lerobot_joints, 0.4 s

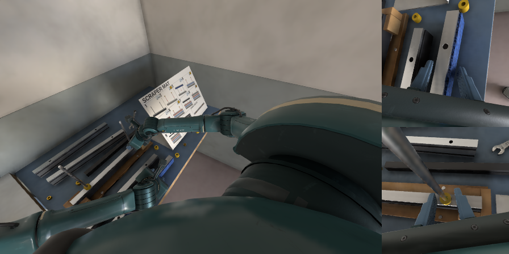R joints 48 34 -68 84 -134 41 16, 589 -111 70, 56 38 -74, 57 -82 0, 34. L joints 64 3 -114 95 -163 61 41, 390 -122 31, 53 -36 -77, -85 -25 -47, 46. Torso joints 435. Base. Camera 90 -54 604, 53 -46 -71, -66 -75 0
{"right_j1.pos": 47.9, "right_j2.pos": 34.2, "right_j3.pos": -68.3, "right_j4.pos": 83.7, "right_j5.pos": -134.3, "right_j6.pos": 40.9, "right_j7.pos": 16.1, "right_grip.pos": 31, "left_j1.pos": 64.2, "left_j2.pos": 2.9, "left_j3.pos": -114.5, "left_j4.pos": 94.8, "left_j5.pos": -163.2, "left_j6.pos": 60.7, "left_j7.pos": 41.3, "left_grip.pos": 42, "t1.pos": 434.6, "forward.pos": 0.0, "left.pos": 0.0, "turn_left.pos": 0.0}

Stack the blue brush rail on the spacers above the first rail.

{"right_j1.pos": 47.9, "right_j2.pos": 34.2, "right_j3.pos": -68.3, "right_j4.pos": 83.6, "right_j5.pos": -134.3, "right_j6.pos": 40.9, "right_j7.pos": 16.0, "right_grip.pos": 31, "left_j1.pos": 64.2, "left_j2.pos": 3.1, "left_j3.pos": -114.4, "left_j4.pos": 94.8, "left_j5.pos": -163.2, "left_j6.pos": 60.5, "left_j7.pos": 41.2, "left_grip.pos": 0, "t1.pos": 434.5, "forward.pos": 0.0, "left.pos": 0.0, "turn_left.pos": 0.0}
